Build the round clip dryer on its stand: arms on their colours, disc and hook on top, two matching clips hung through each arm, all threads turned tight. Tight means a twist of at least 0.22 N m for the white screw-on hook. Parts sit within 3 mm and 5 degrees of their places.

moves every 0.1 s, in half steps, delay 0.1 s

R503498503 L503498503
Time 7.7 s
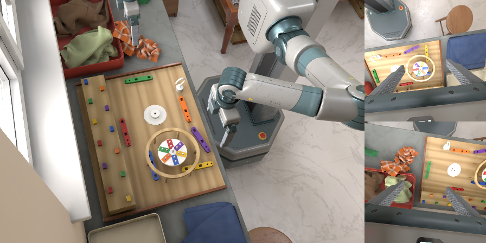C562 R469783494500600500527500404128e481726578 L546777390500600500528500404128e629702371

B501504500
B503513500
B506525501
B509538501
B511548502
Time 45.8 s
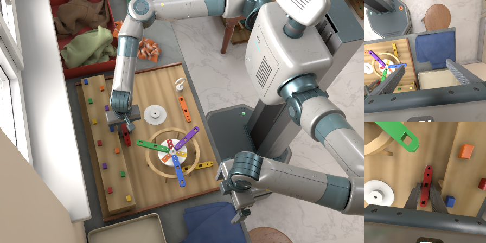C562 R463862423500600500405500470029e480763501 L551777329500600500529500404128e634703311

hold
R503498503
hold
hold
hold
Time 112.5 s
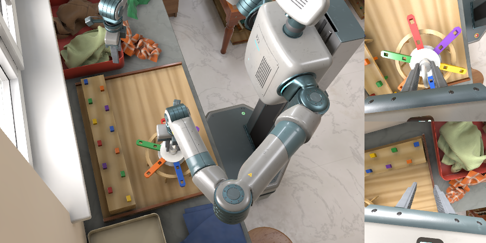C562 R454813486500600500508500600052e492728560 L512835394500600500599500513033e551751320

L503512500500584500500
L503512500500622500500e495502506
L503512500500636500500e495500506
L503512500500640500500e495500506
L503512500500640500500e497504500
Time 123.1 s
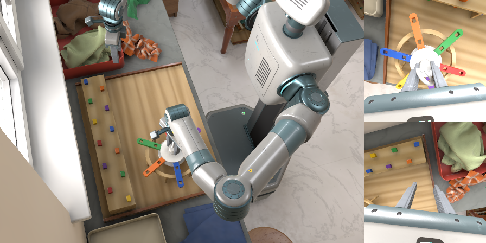C562 R454813486500600500508500600052e492728560 L513836394500600500439500579033e550746321

hold
hold
L501486499
L501462499e503472503
L501426499
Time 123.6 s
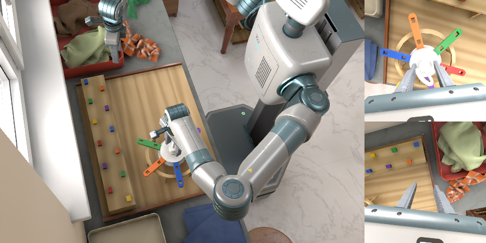C562 R454813486500600500508500600052e492728560 L512834394500600500439500579052e550745321

L503388500
L501372501
L500376500500498500500
L491406495500492500500e513446506
L481440488500484500500
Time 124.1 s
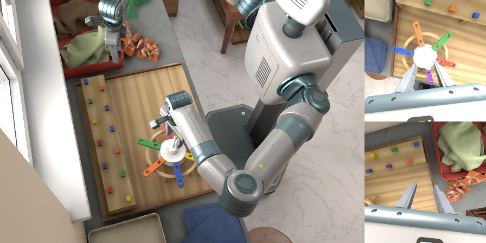C562 R454813486500600500508500600052e492728560 L512811394499600500439500579052e554730321

L462478479501472499500
L445508472501458499500
L429532462500446500476
L419550459499440501500
L416562456499436501500e470534516
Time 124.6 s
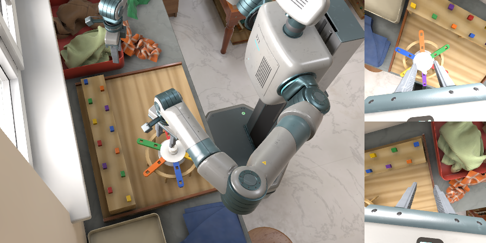C562 R453814486500600500508500600052e492728560 L499810388500600500416500555028e553732322

L414570458499436501500
L414572458499436501500
L416574456499438501500
L414576458499438501500
L416580456500438503500e459550530
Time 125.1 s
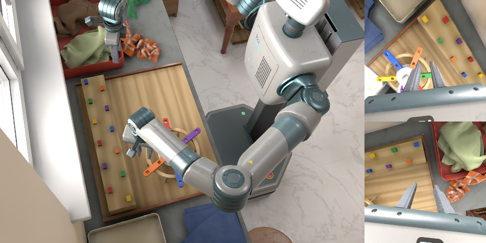C562 R454813486500600500508500600052e492728560 L480826378501600500400501510028e545741327

L420580460500440503500
L426580463500444503500
L443574473499458501500
L467564483499474501500
L487546494
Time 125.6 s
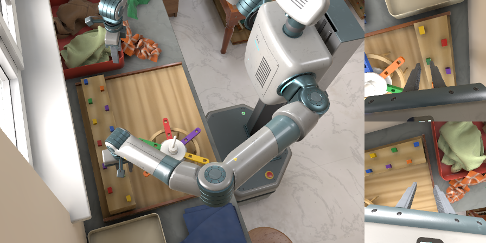C562 R453814486500600500508500600052e492727560 L466842371501600501403501474028e538752333

L499524499
hold
hold
hold
L501500499499500501472
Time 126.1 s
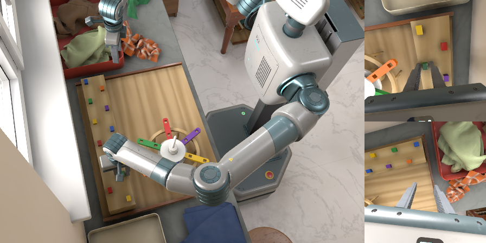C562 R454813486500600500508500600052e492727561 L465847371500600500404500471028e537754333

L501494499
L503470500
L503442500e503468500
L504412501e507450498
L507400504500496500500e504446501
